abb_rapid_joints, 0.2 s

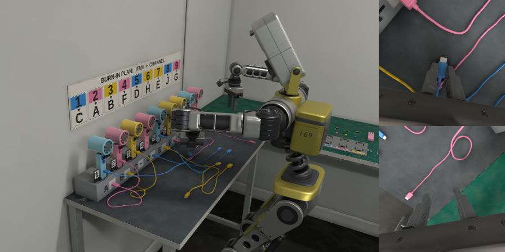R joints 88 73 -82 106 92 -96 -23, 405 -359 163, -1 1 -100, 83 -55 -1, 42. L joints 87 21 -110 96 78 -49 19, 455 -6 21, 18 -31 -94, -87 -50 0, 16. Torso joints 388. Base. Camera -254 1376 808, 43 -82 -39, -87 -49 6
T_ROB_R: MoveAbsJ [88.3,73.0,-82.2,106.2,91.7,-96.2,-23.2], vmax, fine, tool0;
T_ROB_R: g_MoveTo 42.4;
T_ROB_L: MoveAbsJ [87.3,21.2,-110.4,95.7,77.9,-49.3,19.3], vmax, fine, tool0;
T_ROB_L: g_MoveTo 15.8;
Set_torso [387.6];
Set_base [0.0,0.0,0.0];

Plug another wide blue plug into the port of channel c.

T_ROB_R: MoveAbsJ [88.3,73.0,-82.3,106.2,91.7,-96.0,-23.2], vmax, fine, tool0;
T_ROB_L: MoveAbsJ [91.1,22.6,-111.1,98.3,80.4,-49.7,20.3], vmax, fine, tool0;
T_ROB_L: g_MoveTo 0.4;
